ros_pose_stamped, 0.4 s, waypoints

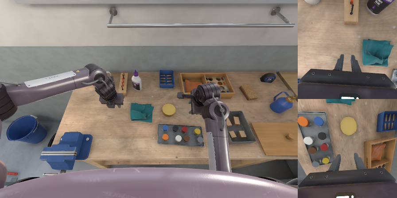R 475 -218 141, 26 -1 -97, 96 -5 26, 42. L 517 183 88, 17 -1 -99, -6 -100 0, 22. Base. Head 0 56. Camera 127 1 738, 56 0 -83, 0 -100 0
right_pose: {position: {x: 0.4746, y: -0.2175, z: 0.1413}, orientation: {x: 0.719, y: 0.682, z: 0.092, w: 0.095}}
right_gripper: {position: 0.0422}
left_pose: {position: {x: 0.5166, y: 0.1831, z: 0.0880}, orientation: {x: 0.996, y: -0.028, z: 0.086, w: 0.004}}
left_gripper: {position: 0.0222}
base: {forward: 0.0000, left: 0.0000, turn_left: 0.000}
head: {pan: -0.001, tilt: 0.978}

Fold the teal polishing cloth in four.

right_pose: {position: {x: 0.4750, y: -0.2186, z: 0.1409}, orientation: {x: 0.719, y: 0.682, z: 0.093, w: 0.094}}
left_pose: {position: {x: 0.5020, y: 0.0323, z: 0.0562}, orientation: {x: 1.000, y: -0.002, z: 0.018, w: -0.001}}
left_gripper: {position: 0.0272}
